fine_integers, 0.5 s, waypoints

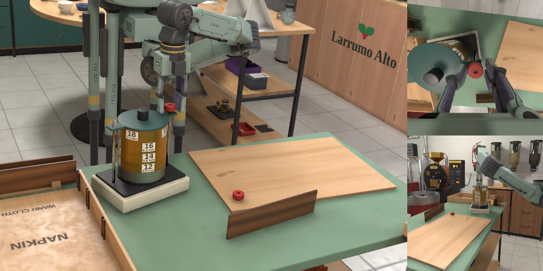R 658 -153 237, 0 0 -100, -8 100 0, 42. Base. Camera 1925 -720 805, -80 43 -42, 44 90 8
65819,-15274,23744,1296,-31370,-26,4162,0,0,0

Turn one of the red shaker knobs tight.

65815,-15272,23868,17353,-26196,29,4165,-10,11,0
